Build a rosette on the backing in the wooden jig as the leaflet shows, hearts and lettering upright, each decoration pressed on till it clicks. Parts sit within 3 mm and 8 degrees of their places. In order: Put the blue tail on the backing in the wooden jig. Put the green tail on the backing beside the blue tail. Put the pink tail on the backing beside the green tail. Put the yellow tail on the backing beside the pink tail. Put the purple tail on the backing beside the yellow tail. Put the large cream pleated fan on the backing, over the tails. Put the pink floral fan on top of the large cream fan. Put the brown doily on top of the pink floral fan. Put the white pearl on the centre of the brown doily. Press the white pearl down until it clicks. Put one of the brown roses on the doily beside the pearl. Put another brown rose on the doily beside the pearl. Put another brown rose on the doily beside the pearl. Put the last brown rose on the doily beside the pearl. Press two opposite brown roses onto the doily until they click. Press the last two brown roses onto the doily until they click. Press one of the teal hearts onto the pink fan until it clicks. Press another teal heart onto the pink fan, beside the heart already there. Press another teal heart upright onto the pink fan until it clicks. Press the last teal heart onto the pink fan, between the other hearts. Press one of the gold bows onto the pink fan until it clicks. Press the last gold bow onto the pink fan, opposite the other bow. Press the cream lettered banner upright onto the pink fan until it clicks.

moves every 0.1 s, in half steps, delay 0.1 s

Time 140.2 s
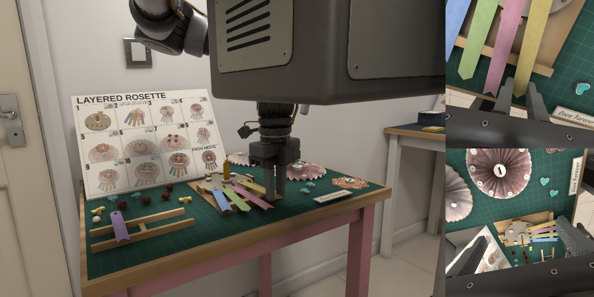C513 R544522443472595486545500410110e624449452 L526565395500600500584500554021e471470399

L498508500
hold
hold
L500500500
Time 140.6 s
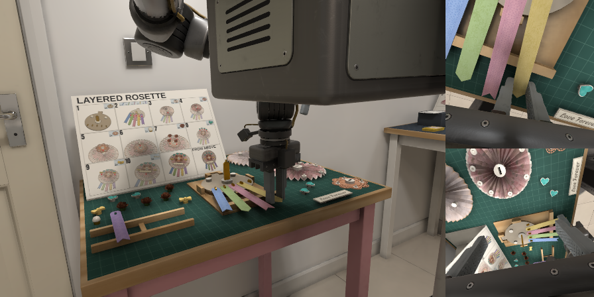C513 R544522443472595486545500410110e624449452 L526566395500600500584500554021e471472399

hold
hold
L500500500500500500510
L500500500500500500506
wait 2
L500490500
L498470500e503472503
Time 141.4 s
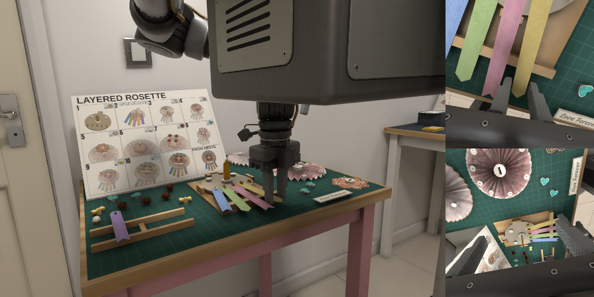C513 R544522443472595486545500410110e624449452 L526567395500600500584500554027e472472399

L476458488
L437458469500502500500
L402472452500504500500e411468483
L382488443500506500500e395468475
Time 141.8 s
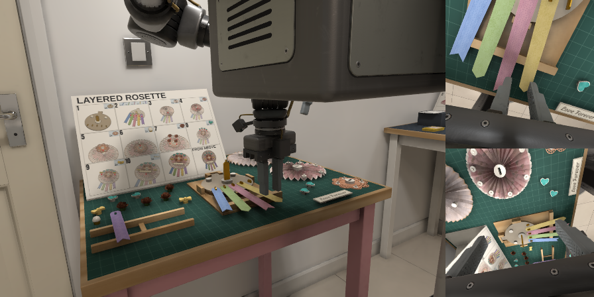C513 R545523443472595486545500411110e624449452 L521560393500600500584500554027e466466399

L374500440500506500500
L373504439498506501500
L374504440498506501500
L374506440500506500500
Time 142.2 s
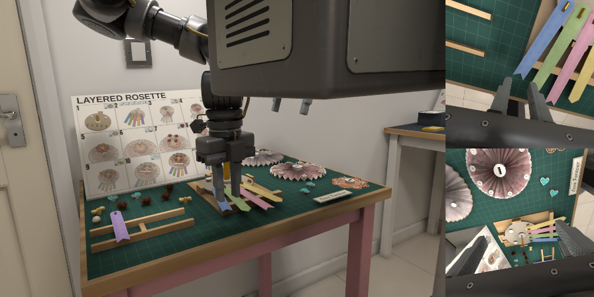C513 R544523443472595486545500410110e624449452 L496558381500600500586500550027e443462392

L376506440500506500500
L374506440e375498393
L384504444500504502500
L398504451500506502500
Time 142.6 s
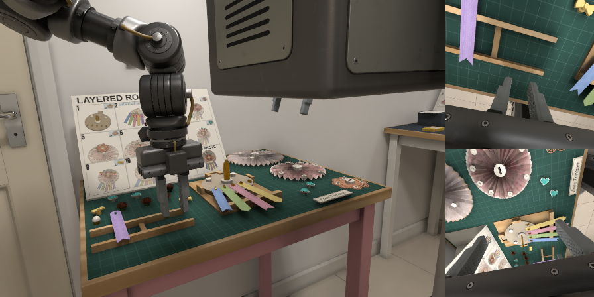C513 R544523443472595486545500410110e624449452 L470560369500600500588500547027e417463374

L421502461
L445502473
L469502484500502500500
L487500495
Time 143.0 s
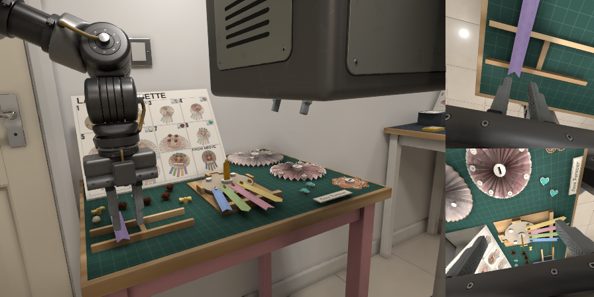C513 R544522443472595486545500410110e624449452 L454560361500600500589500545027e401462353

hold
hold
hold
L500514500
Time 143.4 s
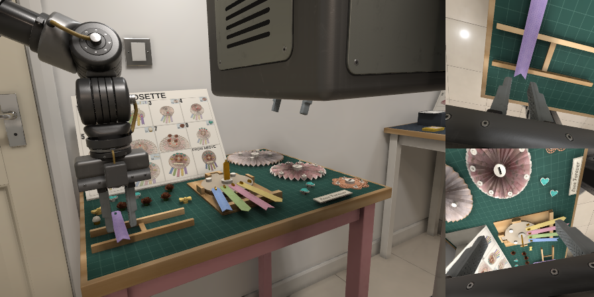C513 R544522443472595486545500410110e624449452 L452560360500600500590500544027e399462350

L500526500
L500534500498498500500
L500534500
L500526500
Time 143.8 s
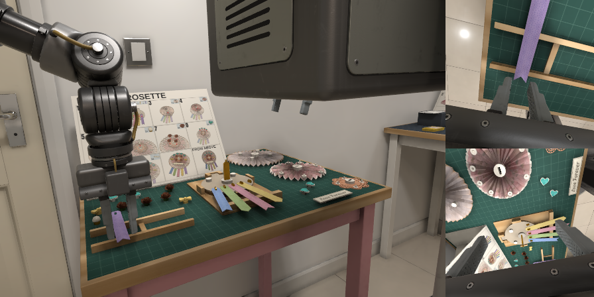C513 R544522443472595486545500410110e624449452 L452564360500600499590501544027e399466350

L500514498
hold
hold
hold
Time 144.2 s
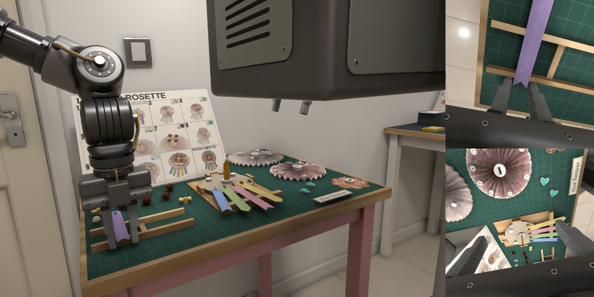C513 R544522443472595486545500410110e624449452 L452568360500600499589501545027e399469350

L500500500500500500484
hold
hold
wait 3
L503482503
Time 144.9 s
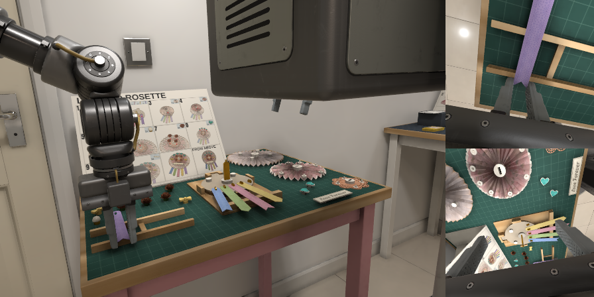C513 R544522443472595486545500410110e624449452 L452568360500600499589501545021e399469350

L515468508e512470527
L550466524500496500500e540472573
L587476541500492500500e578484615
L612486555500490500500e604496633
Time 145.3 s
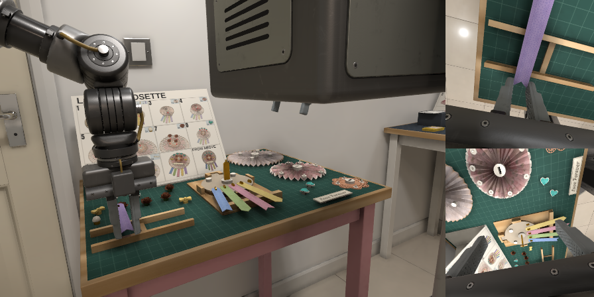C513 R544522443472595486545500410110e624449452 L456563362500600499589500546021e402465356

L618494558500490500500e619500624
L620498557500490500500
L618496557500490500500
L620496557500490498500
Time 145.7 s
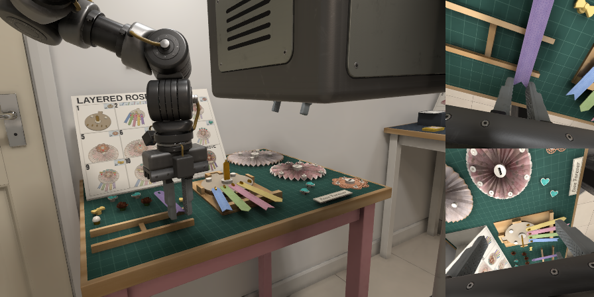C513 R544523444472595486545500410110e624449452 L479562374499600499586501552021e426465381

L620498557500490498500
L620498557500490498500e618500550
L620498559502490500500
L618496558502490500500
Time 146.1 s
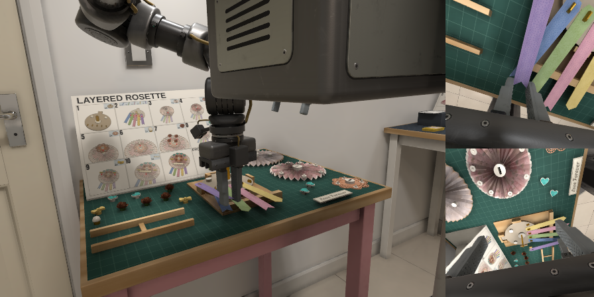C513 R544522443472595486545500410110e624449452 L503561385500600499582501558021e450465395

L617498554500490500500
L604500549500492498500
L586504543502494499500
L555510529502496499500
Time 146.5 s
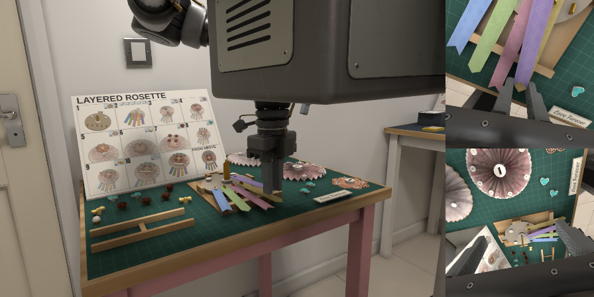C513 R544522443472595486545500410110e624449452 L527561396500600499577501563021e473466400

L527516515
L509514504
hold
hold
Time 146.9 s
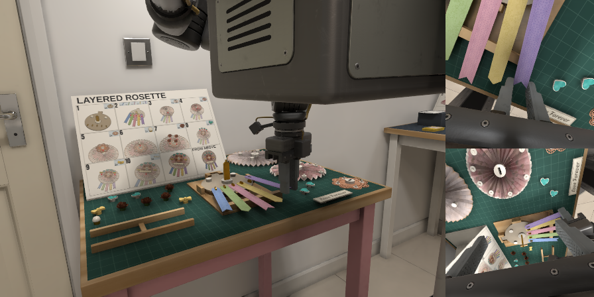C513 R544522443472595486545500410110e624449452 L535563400500600500576500565021e480469400

L498498500500498500500
hold
L500500500
L500502500
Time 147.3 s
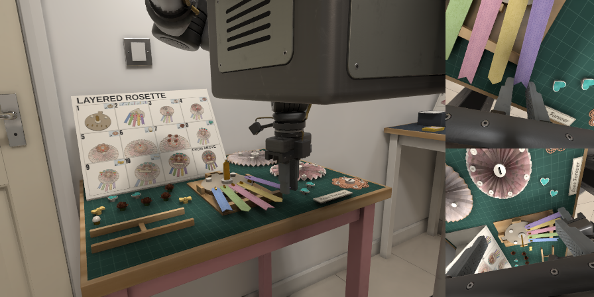C513 R544522443472595486545500410110e624449452 L535563400500600500576500565021e480469400

L500506498
L500508498
L500510500
L500510500
